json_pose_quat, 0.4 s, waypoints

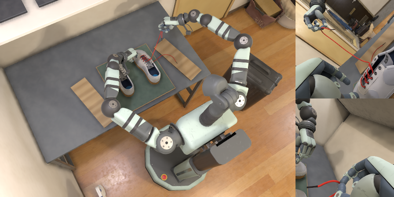R 623 -133 1034, 10 47 -88, 59 68 43, 0, tips 15 34 91, 16 44 92, 5 37 53, -8 36 47. L 597 62 927, 5 -29 -96, -27 92 -29, 9, tips 13 -24 104, 13 -55 105, 5 -37 63, -8 -34 56. Base. Camera -35 455 2260, 26 -23 -94, -52 -85 6
{"right": {"position": [0.623, -0.133, 1.034], "rotation": [0.031, -0.316, -0.916, -0.246], "gripper": 0.000, "thumb": [0.015, 0.034, 0.091], "index": [0.016, 0.044, 0.092], "middle": [0.005, 0.037, 0.053], "ring": [-0.008, 0.036, 0.047]}, "left": {"position": [0.597, 0.062, 0.927], "rotation": [0.006, -0.139, 0.979, -0.150], "gripper": 0.009, "thumb": [0.013, -0.024, 0.104], "index": [0.013, -0.055, 0.105], "middle": [0.005, -0.037, 0.063], "ring": [-0.008, -0.034, 0.056]}, "base": [0.000, 0.000, 0.000]}

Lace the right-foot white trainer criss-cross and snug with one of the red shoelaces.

{"right": {"position": [0.658, -0.125, 1.039], "rotation": [0.029, -0.446, -0.855, -0.263], "thumb": [0.016, 0.042, 0.086], "index": [0.017, 0.037, 0.088], "ring": [-0.008, 0.035, 0.048]}, "left": {"position": [0.597, 0.063, 0.927], "rotation": [0.005, -0.140, 0.978, -0.152], "thumb": [0.013, -0.023, 0.104], "index": [0.013, -0.056, 0.105], "middle": [0.005, -0.037, 0.062], "ring": [-0.008, -0.034, 0.055]}}
